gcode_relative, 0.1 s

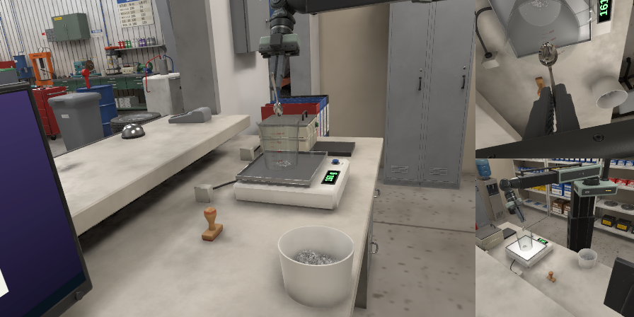R 466 -617 325, 35 36 -87, -71 71 1, 6. Camera 939 319 450, -32 -90 -30, -93 36 -9

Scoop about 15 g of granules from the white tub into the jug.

G91 G1 X-0.2 Y0.4 Z1.6 A0.0 B-0.5 C-0.1 S0.0
